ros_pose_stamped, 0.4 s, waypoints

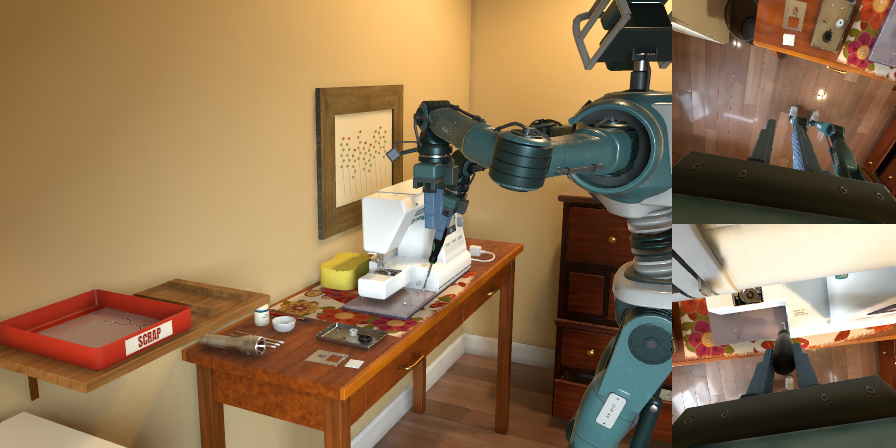R 522 -146 955, 30 -3 -95, 9 -99 6, 25. L 359 328 1095, 1 0 -100, 1 -100 0, 24. Base. Camera -138 1598 1382, 48 -85 -21, -87 -49 -2
right_pose: {position: {x: 0.5218, y: -0.1462, z: 0.9546}, orientation: {x: 0.987, y: 0.046, z: 0.150, w: 0.022}}
right_gripper: {position: 0.0253}
left_pose: {position: {x: 0.3586, y: 0.3278, z: 1.0952}, orientation: {x: 1.000, y: 0.003, z: 0.003, w: 0.002}}
left_gripper: {position: 0.0243}
base: {forward: 0.0000, left: 0.0000, turn_left: 0.000}

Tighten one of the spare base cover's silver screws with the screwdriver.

right_pose: {position: {x: 0.5221, y: -0.1461, z: 0.9526}, orientation: {x: 0.913, y: 0.379, z: 0.133, w: 0.074}}
right_gripper: {position: 0.0003}
left_pose: {position: {x: 0.3583, y: 0.3275, z: 1.0950}, orientation: {x: 1.000, y: 0.003, z: 0.003, w: 0.002}}
left_gripper: {position: 0.0248}
